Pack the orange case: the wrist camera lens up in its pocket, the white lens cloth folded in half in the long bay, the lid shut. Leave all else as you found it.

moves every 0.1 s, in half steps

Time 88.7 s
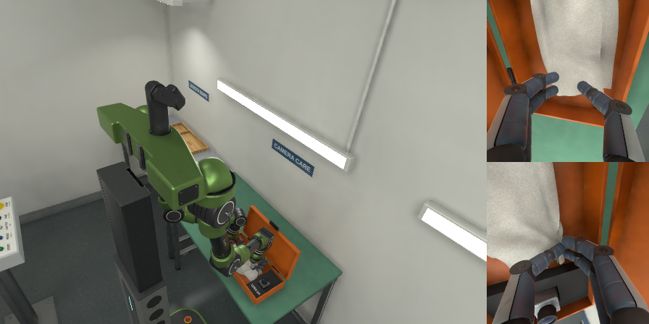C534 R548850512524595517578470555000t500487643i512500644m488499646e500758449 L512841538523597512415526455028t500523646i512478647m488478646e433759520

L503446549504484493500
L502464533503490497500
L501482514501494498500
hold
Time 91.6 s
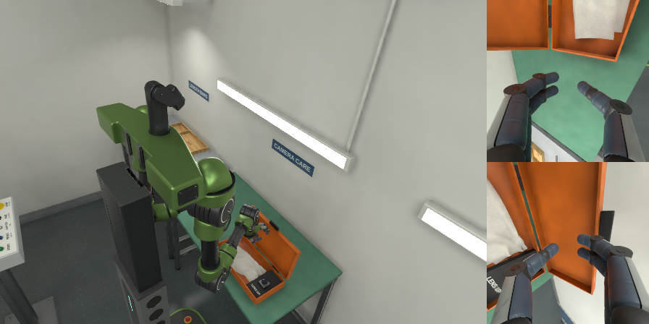C534 R547799524558571541558429541028t500477645i512522647m488522646e488761433 L488814555542586529430551450028t500523646i512478647m488478646e401759508

R548454545501500498500 L471480510503500500500
R555470543499500502500 L477484509
R552480538497500503500 L481486507
R541488526497500503500
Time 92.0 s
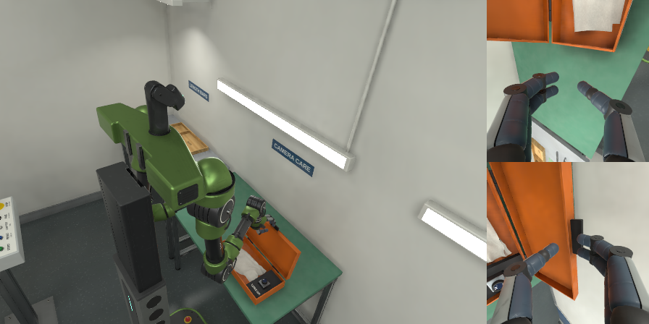C534 R556793532558571541558429541028t500477645i512522647m488522646e493760443 L484811557542586530430552451028t500523646i512478647m488478646e398758506

R523492514 L493494502
hold
L497498497
hold
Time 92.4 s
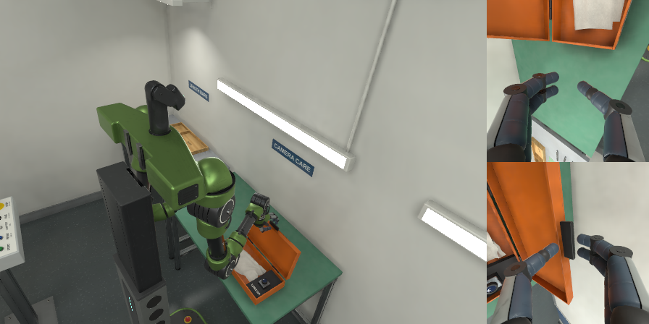C534 R558792534557572540558430541028t500477645i512522647m488522646e495759446 L483810558542586530430552451028t500523646i512478647m488478646e398758505

hold
R506514505497500503500t500495500i500504500m500504500
R514528509496500507500t500490500i500510500m500510500
R509540505494500511500
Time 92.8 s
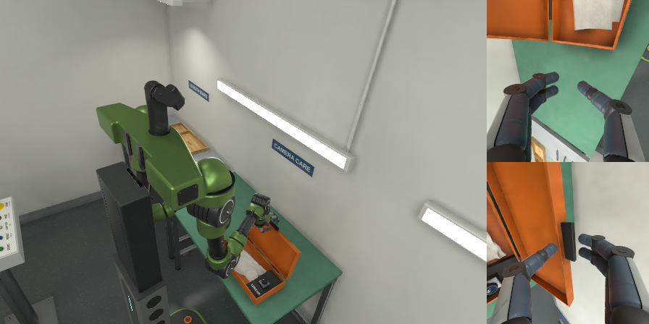C534 R559794535556573540559432542036t500473645i512526647m488526646e496759447 L483810558542586530430552451028t500523646i512478647m488478646e398758505

R494540495494500511500t500494500
R471524479495500506500
R452506468
R439494457501500498500
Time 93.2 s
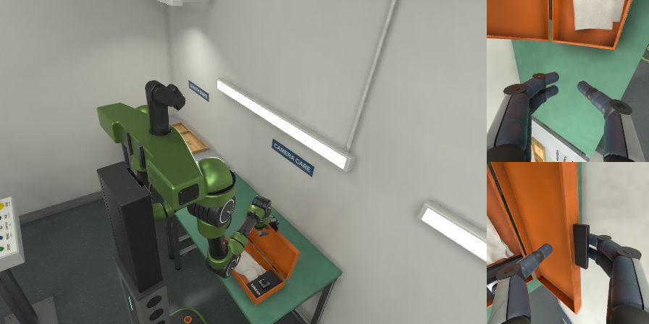C534 R557799533553577537563436544048t500467645i512532647m488532646e496759446 L483810558542586530430552451028t500523646i512478647m488478646e398758505

R435490454503500497500
R433490452504500495500
R432490451504500495500
R426486449505500494500
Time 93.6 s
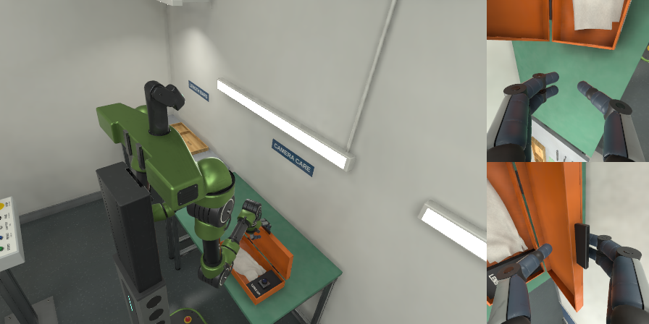C534 R545797525554575538561434543048t500467645i512532647m488532646e489761435 L483810558542586530430552451028t500523646i512478647m488478646e398758505

R420486444504500493500
R413502438505500491500
R409524437508500491500
R413552438509500489500
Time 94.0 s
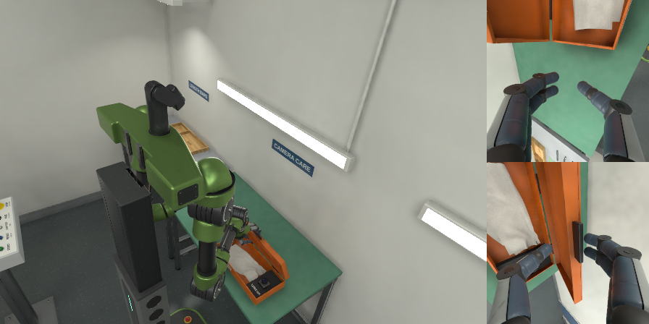C534 R532797515558571540558429541048t500467645i512532647m488532646e483760419 L483810558542586530430552451028t500523646i512478647m488478646e398758505

R418570442510500488500
R426588449510498485500
R433598452511498483500
R442606460513498482500
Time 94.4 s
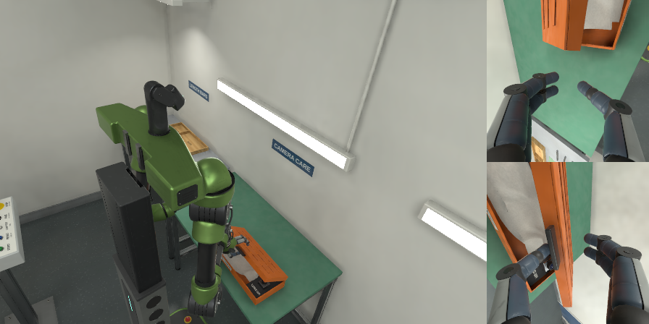C534 R519811506564563544551422537049t500466646i512532647m488532646e484756403 L483810557542586530430552451028t500523646i512478647m488478646e398758505

R450608466515500482500t500501500
R462600474513500485500
R471586481510498488500
R483564489508498491500
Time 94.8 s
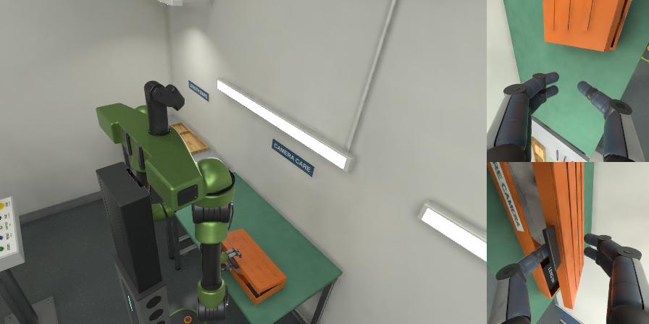C534 R512827501570553548543415530049t500466646i512532647m488532646e491755399 L483810557542586530430552451028t500523646i512478647m488478646e398758505

R489546494t500502500
R494532495
R495522496
R497518497500500500500
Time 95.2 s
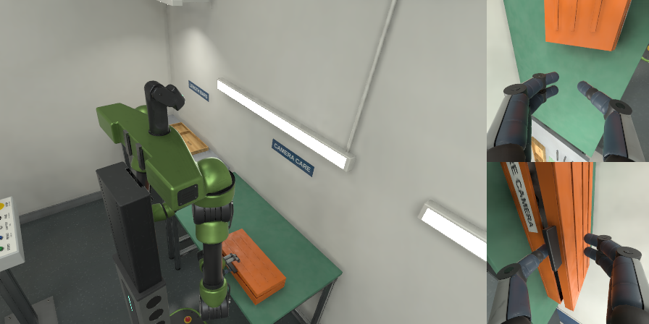C534 R511834501571550550541413529048t500467646i512532647m488532646e493755401 L483810557542586530430552451028t500523646i512478647m488478646e398758505

R498512499
R498510499
R497508500
R497508500
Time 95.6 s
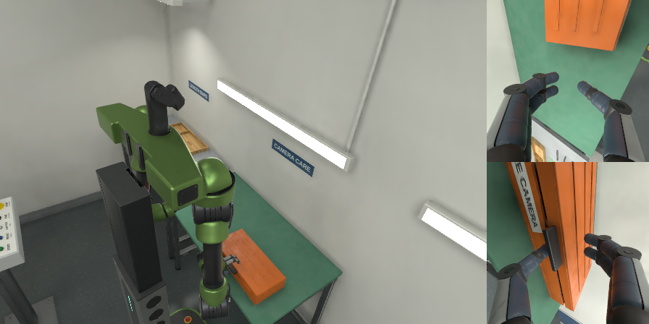C534 R511836500571550550541413529048t500467646i512532647m488532646e493756402 L483810557542586530430552451028t500523646i512478647m488478646e398758505

R499508502t500502499
R500506500
R500506500
Rt500501500
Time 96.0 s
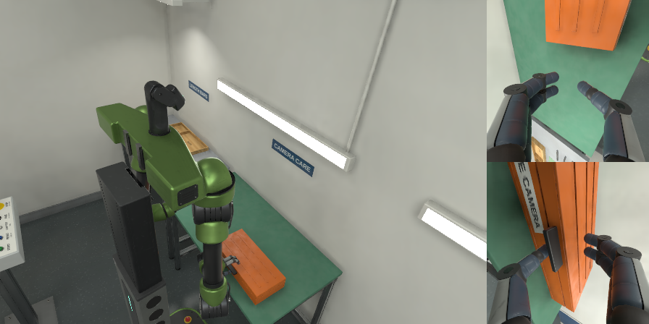C534 R511838501571550550541413529047t500468645i512532647m488532646e492756402 L483810557542586530430552451028t500523646i512478647m488478646e398758505

hold
hold
R482500487t500496500i500504500m500504500
R465498476t500493500i500506500m500506500
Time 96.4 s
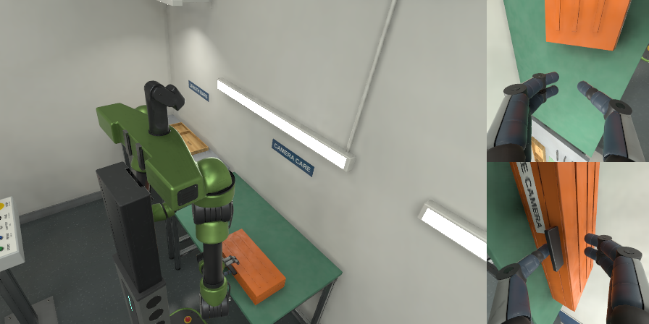C534 R510838500571550550541413529051t500466645i512534647m488534646e493756402 L483810558542586530430552451028t500523646i512478647m488478646e398758505

R450490463499500502500t500493500i500505500
R445478462498500506500t500496500
R448456462493500512500
R454434467489500517500
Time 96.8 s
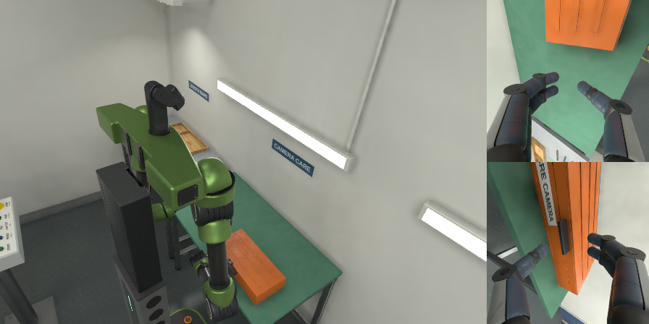C534 R501834494569554549544416531060t500461645i512538647m488538646e500754400 L483810557542586530430552451028t500523646i512478647m488478646e398758505

R464430475487500518500
R473440483490500515500
R485462490492500509500
hold
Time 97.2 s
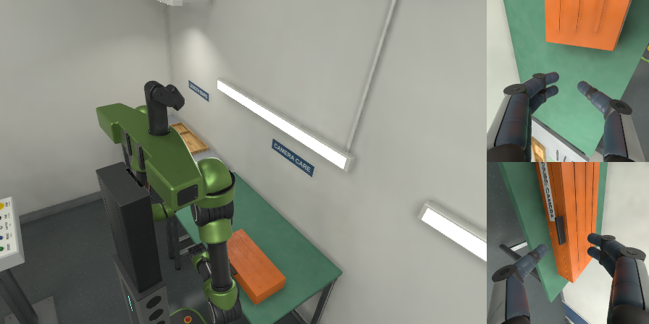C534 R497825491564562545551422536060t500461645i512538647m488538646e502752396 L483810557542586530430552451028t500523646i512478647m488478646e398758505

R497494497
hold
hold
hold
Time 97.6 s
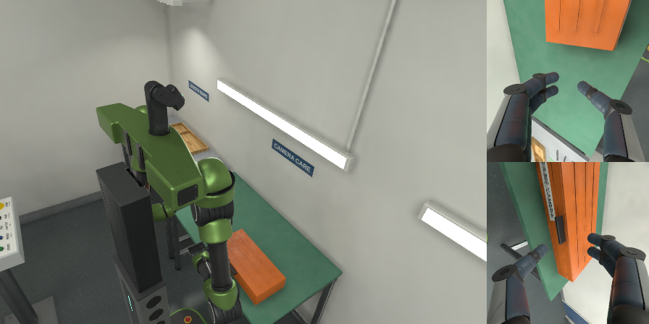C534 R496824490564562545551422536060t500461645i512538647m488538646e502752396 L483810557542586530430552451028t500523646i512478647m488478646e398758505

hold
hold
hold
hold
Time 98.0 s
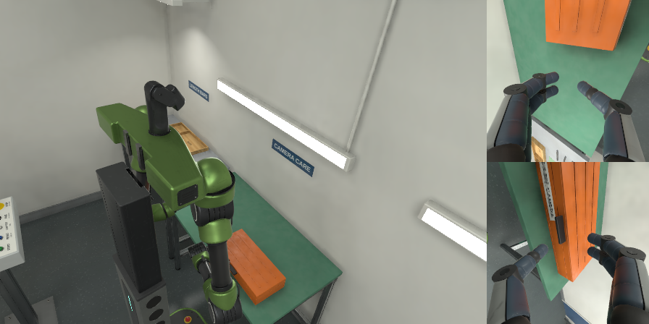C534 R497824490564562545551422536060t500461645i512538647m488538646e502752396 L483810557542586530430552451028t500523646i512478647m488478646e398758505

done
